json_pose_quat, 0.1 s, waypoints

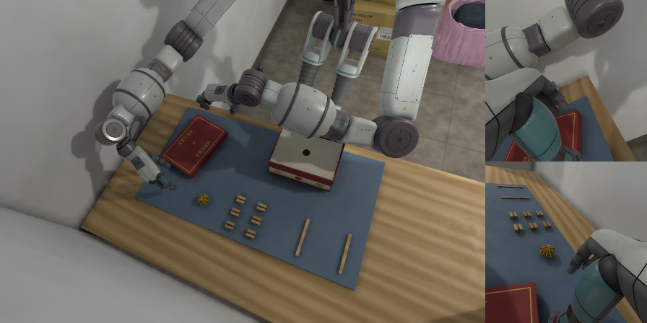R 817 -234 79, -25 18 -95, 55 83 2, 49, tips 22 11 153, 22 105 154, 8 54 93. L 508 -206 148, -5 -21 -98, -25 95 -19, 75, tips 21 -10 154, 30 -106 155, 6 -106 154. Base. Camera 930 300 965, -30 -34 -89, -55 83 -13
{"right": {"position": [0.817, -0.234, 0.079], "rotation": [0.148, -0.284, -0.946, -0.052], "gripper": 0.049, "thumb": [0.022, 0.011, 0.153], "index": [0.022, 0.105, 0.154], "middle": [0.008, 0.054, 0.093]}, "left": {"position": [0.508, -0.206, 0.148], "rotation": [0.036, 0.125, -0.986, 0.102], "gripper": 0.075, "thumb": [0.021, -0.010, 0.154], "index": [0.030, -0.106, 0.155], "middle": [0.006, -0.106, 0.154]}, "base": [0.000, 0.000, 0.000]}

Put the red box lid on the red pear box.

{"right": {"position": [0.817, -0.235, 0.079], "rotation": [0.145, -0.288, -0.945, -0.054], "gripper": 0.050, "index": [0.021, 0.105, 0.154], "middle": [0.008, 0.054, 0.092]}, "left": {"position": [0.505, -0.234, 0.121], "rotation": [-0.015, 0.021, -0.998, 0.062], "gripper": 0.076, "index": [0.030, -0.105, 0.155], "middle": [0.006, -0.106, 0.155]}, "base": [0.000, -0.001, 0.000]}
